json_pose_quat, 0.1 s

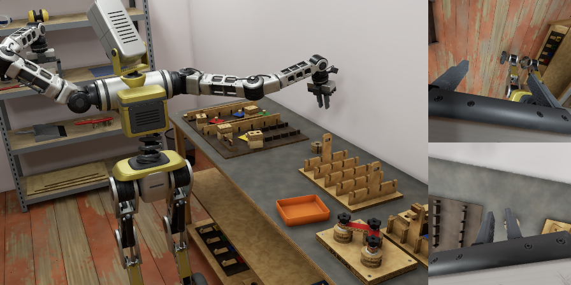R -165 -773 1041, 12 -27 -96, -92 -40 0, 21. L 320 316 1220, 0 0 -100, 0 -100 0, 110. Base. Camera -1691 364 1713, 85 -34 -41, -39 -92 -6
{"right": {"position": [-0.165, -0.773, 1.041], "rotation": [0.082, 0.826, -0.543, 0.125], "gripper": 0.021}, "left": {"position": [0.320, 0.316, 1.220], "rotation": [0.000, 1.000, 0.001, -0.001], "gripper": 0.110}, "base": [0.000, 0.000, 0.000]}

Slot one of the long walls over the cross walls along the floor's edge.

{"right": {"position": [-0.167, -0.773, 1.040], "rotation": [0.081, 0.826, -0.543, 0.126]}, "left": {"position": [0.318, 0.316, 1.221], "rotation": [0.000, 1.000, 0.001, 0.000]}, "base": [0.019, 0.000, 0.000]}
